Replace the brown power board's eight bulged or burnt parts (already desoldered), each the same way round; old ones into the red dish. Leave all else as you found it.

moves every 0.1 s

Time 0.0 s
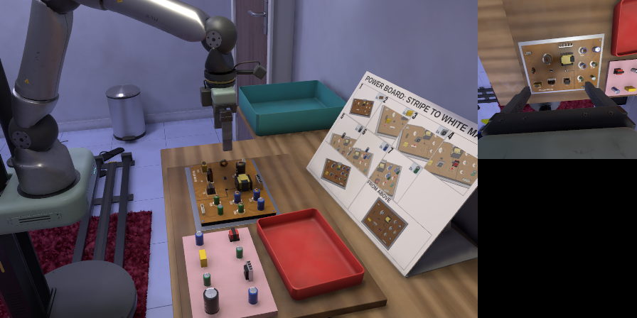C530 R487601458500600500522500402110e401520478

R500500500500500500489
R497503503
R493507508500500500471
R487514515
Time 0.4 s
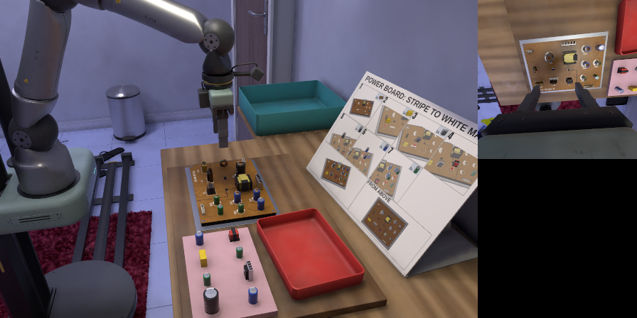C530 R485603461500600500521500402070e400520479

R481522523500500500472
R477526528
R476529528500500500495
R482526521
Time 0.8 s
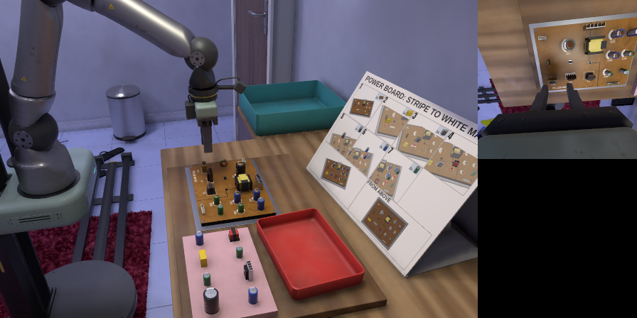C530 R476614471500600500522500402037e394517482

R490520511
R496512504
hold
hold
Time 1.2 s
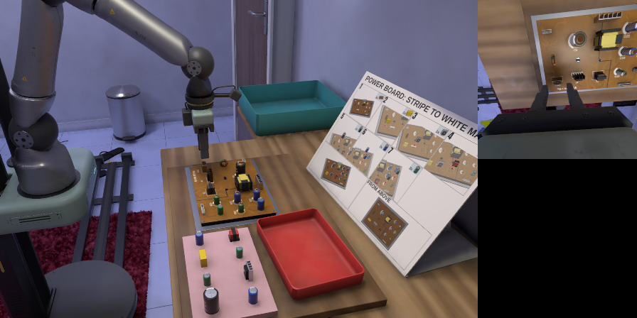C530 R473620474500600500522500402037e394517483

hold
R500500500
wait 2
R500505500
R500511500
R500516500
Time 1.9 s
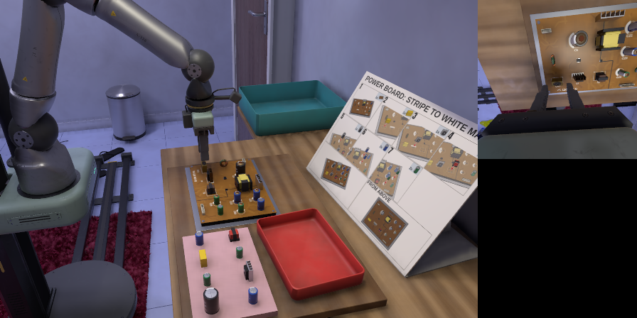C530 R473622474500600500521500402037e396518483

R499519500
R500517500
R500513500
R500509500
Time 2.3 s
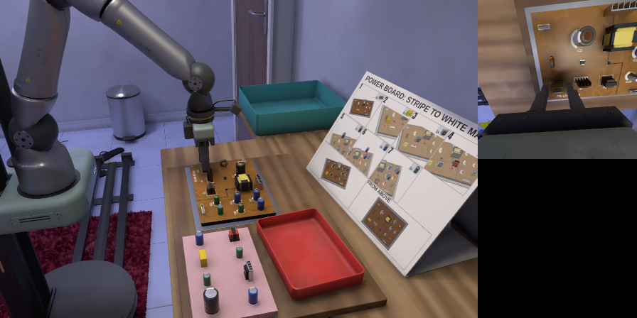C530 R473629474500600500521500402037e399519483

R500505501
R500502501
R500501500
hold
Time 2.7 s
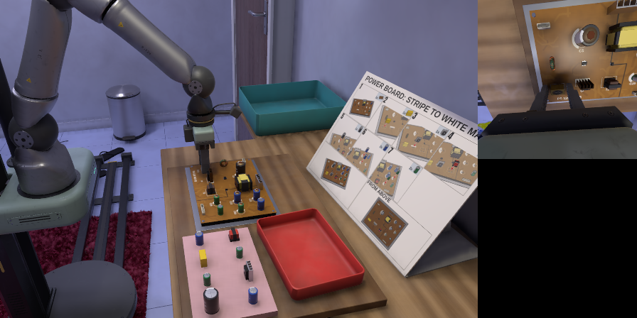C530 R473631475500600500522500402037e400520483

R500500500500500500487
hold
hold
hold
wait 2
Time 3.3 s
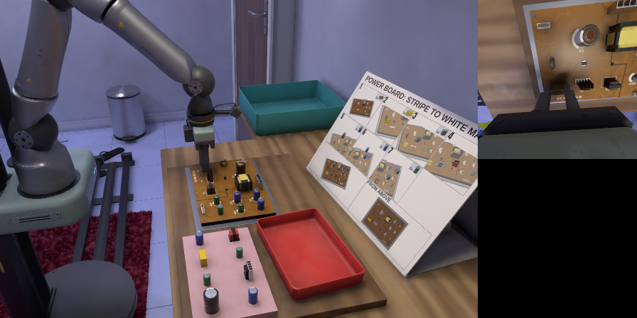C530 R473631475500600500522500402026e400520483

R500495500
R500489500
R500481500
R500476500
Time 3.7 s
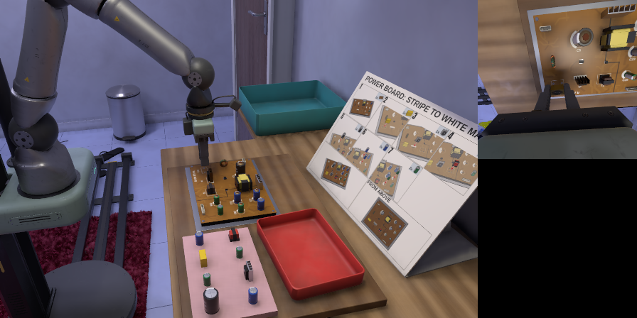C530 R473625475500600500522500402026e397518483

R500473500
R500474500
R500480499
R500487499
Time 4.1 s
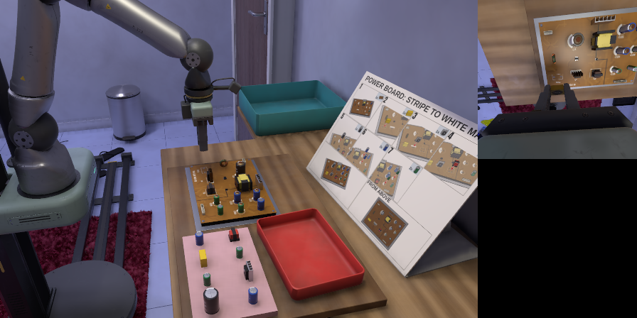C530 R473615474500600500522500402026e392517483

R500494500
hold
R500500500
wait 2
B500494500
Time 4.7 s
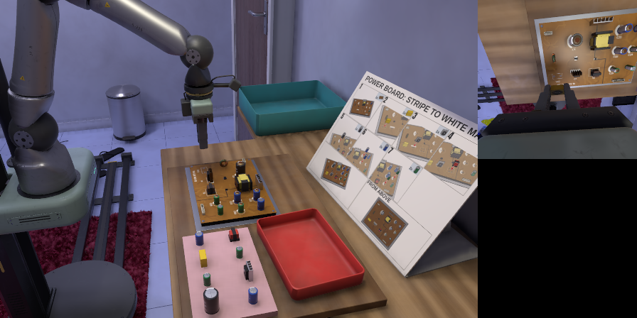C530 R473613474500600500522500402026e392516483

B500484500
B500473500
B500462500
B500453500
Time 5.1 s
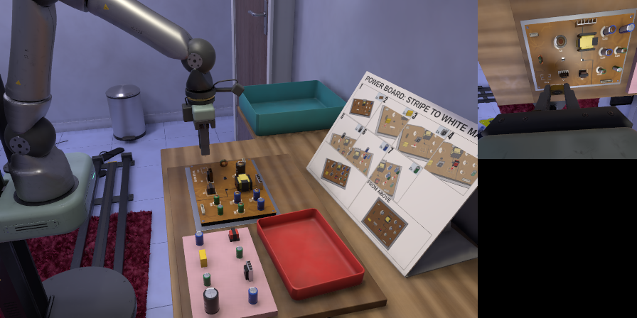C530 R476613464500600500522500402026e394516472

B500446500
B500441500
B501438500
B501436500
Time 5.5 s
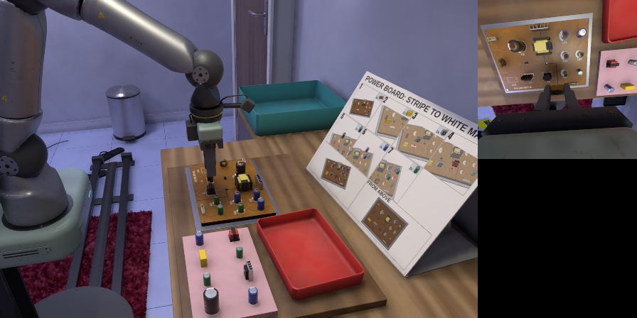C530 R481613438500600500522500402026e400516447

B500437501
B500439501
B500444500
B500450500
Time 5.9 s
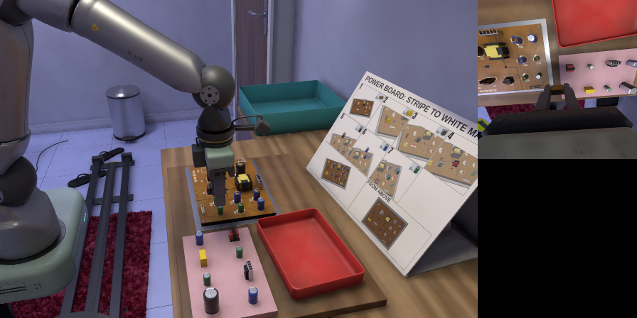C530 R487614411500600500522500402026e406516420

B500458500
B500467500
R500500501 B500477500
B500488500
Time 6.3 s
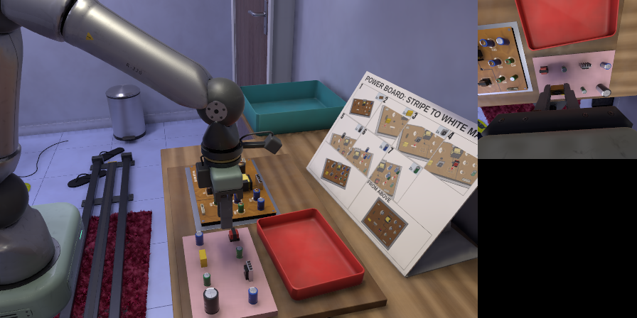C530 R491614396500600500522500402026e409516405

hold
hold
hold
hold
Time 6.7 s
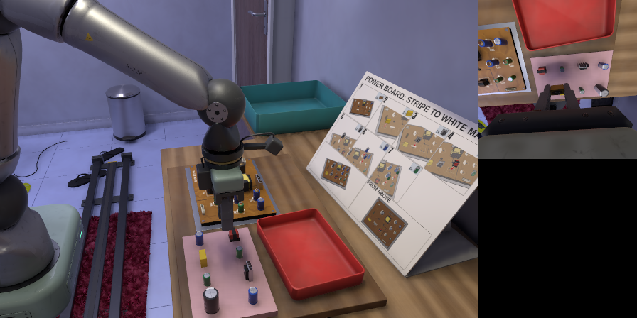C530 R491614396500600500522500402026e409516404

hold
R507500501
R515501503500499500500
R527503506
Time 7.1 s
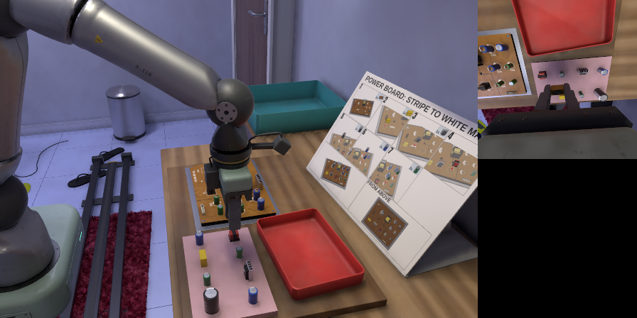C530 R496614397500600500523500403026e412517404

R537503508500498500500
R545503510500497500500
R548503510500497500500
R549504511500498500500
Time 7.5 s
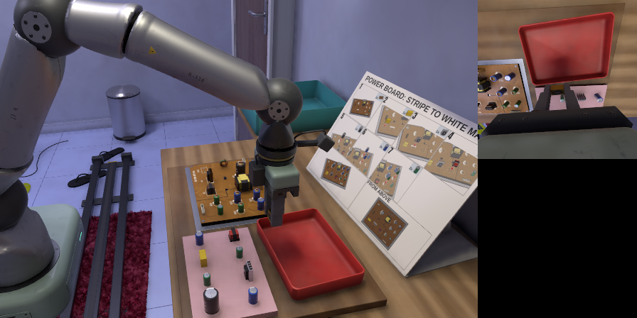C530 R516615401499600500526500403026e428525405

R548505510500498499500
R545510509500498499500
R538517507500498500500
R524524505
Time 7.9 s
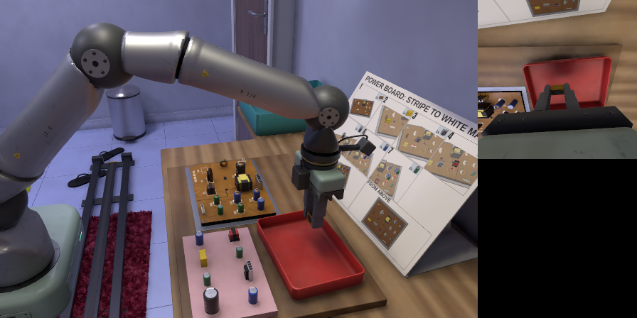C530 R533620405499600500529500404026e446538406

R511528502500499499500
R504524501
R501518500
R500510500
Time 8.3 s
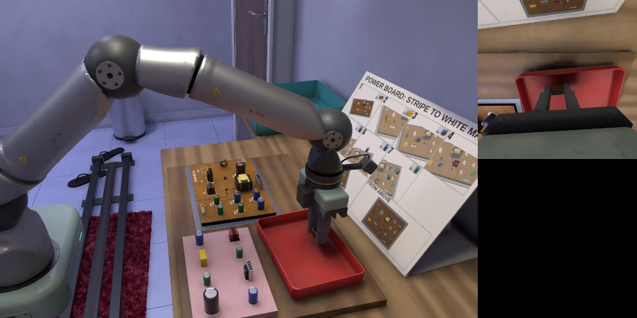C530 R536631405500600500530500404026e450543407

R500505500
hold
hold
hold
R500500500500500500512
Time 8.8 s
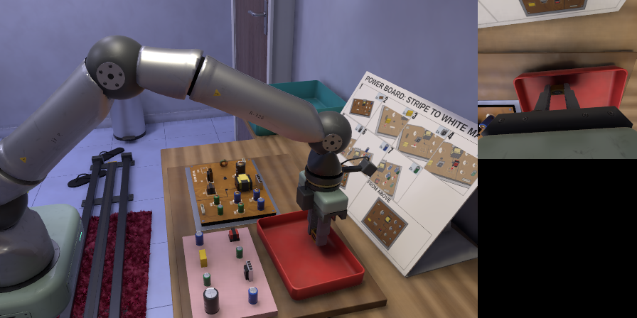C530 R536631405500600500530500404026e450543407

hold
hold
hold
R500496500
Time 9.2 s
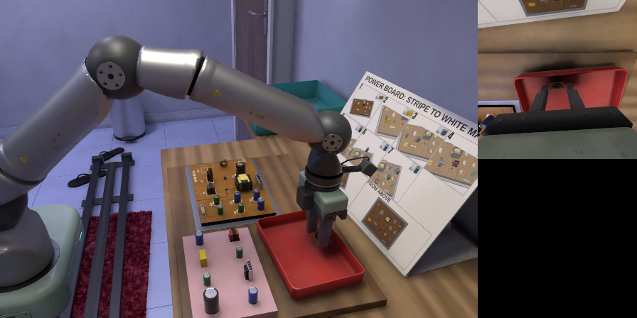C530 R536631405500600500530500404038e450543407

R500489500
R499479500
R497468499
R487466496500501500500
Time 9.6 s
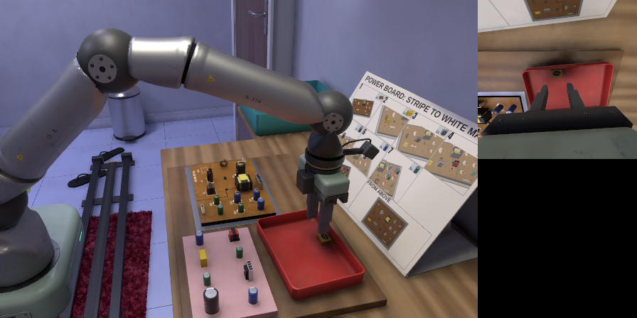C530 R535620405500600500529500404038e448541406

R471475492
R459485489500502500500
R452493487500502500500
R450498487500502500500
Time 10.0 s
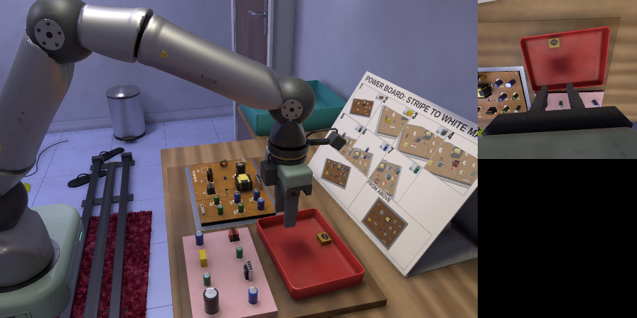C530 R516615400501600500527500404038e432528405

R449500487500502501500
R449500487500502501500
R449500486500502501500
R451501487500502501500
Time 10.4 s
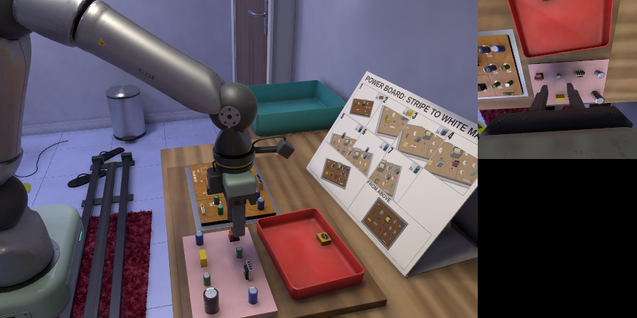C530 R493615394500600500524500403038e414518404

R455503488500502500500
R466507491
R481511495500501501500
R493511498
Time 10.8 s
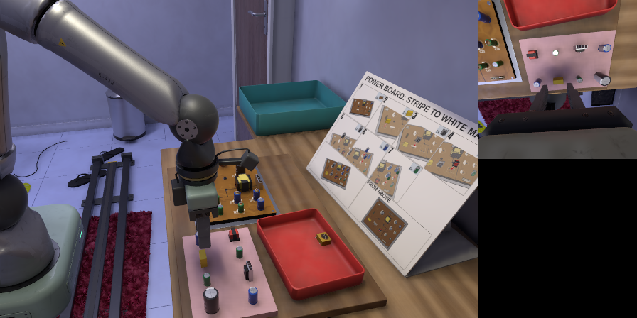C530 R481618391500600500522500402038e403514403

R498506499
R500503500
hold
hold
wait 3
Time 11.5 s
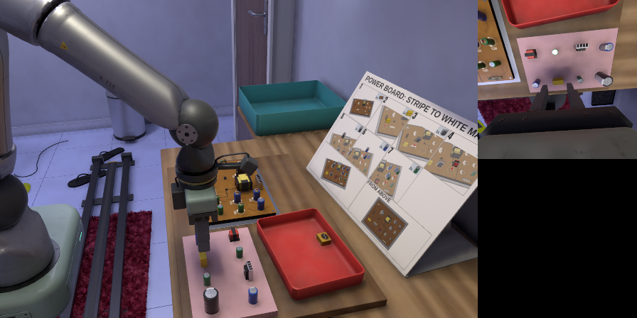C530 R480620390500600500522500402038e404515403

R500505500
R500511499
R500516499
R499519499
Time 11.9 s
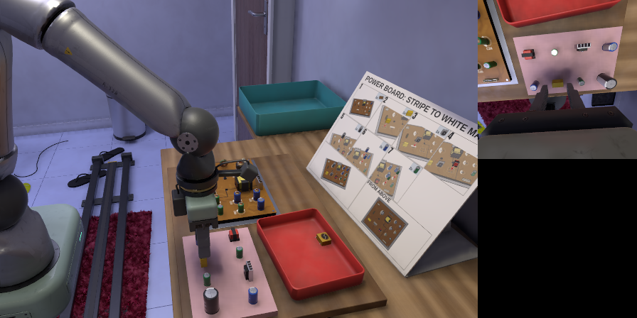C530 R480624390500600500522500402038e406515403

R500517499
R500513499
R500509500
R500505500
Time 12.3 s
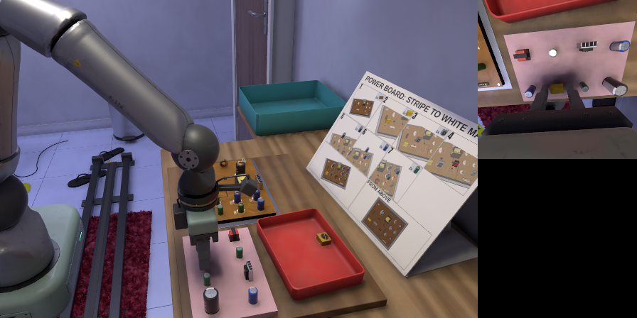C530 R480630390500600500522500402038e409516402

R500502500
R500501500
R500500500500500500486
hold
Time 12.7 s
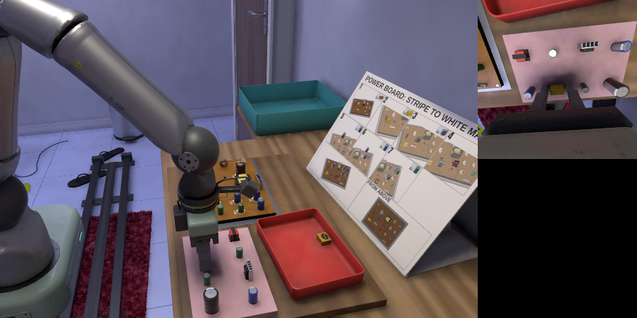C530 R480631390500600500522500402036e410517402

hold
hold
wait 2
R500494500
R500486500
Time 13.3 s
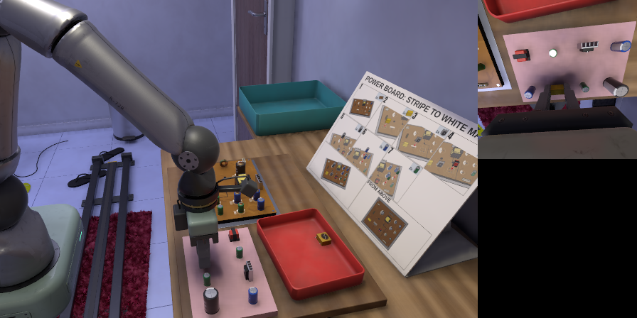C530 R480630390500600500522500402026e409516402

R500475501
R500467504
R498468517
R498475531
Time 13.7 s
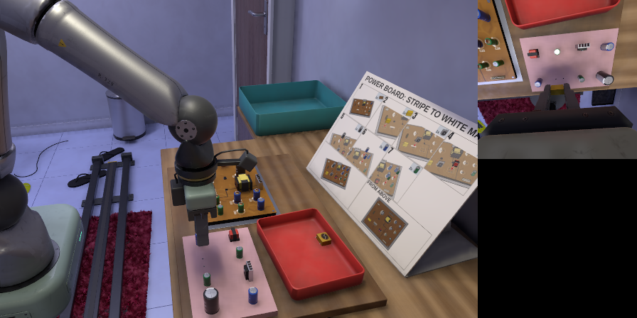C530 R480617393500600500522500402026e401514404

R497487541
R496497546
R496500550
R496500550
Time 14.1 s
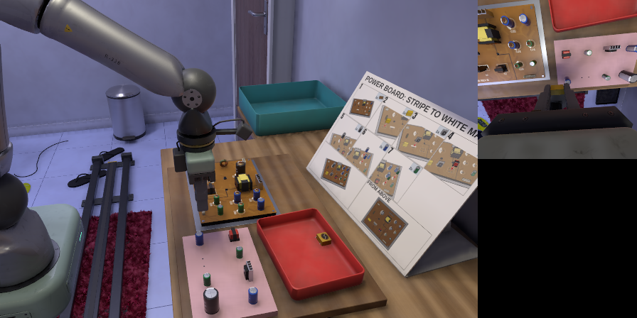C530 R478614411500600500522500402026e398513407

R496500549
R496500549
R496500550
R496500550
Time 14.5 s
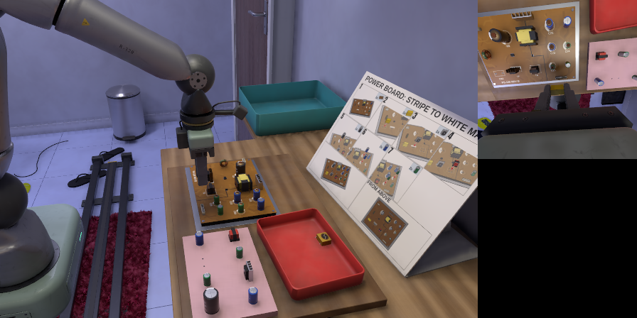C530 R476613436500600500521500402026e400514411

R497500549
R497500549
R496501550
R496501549
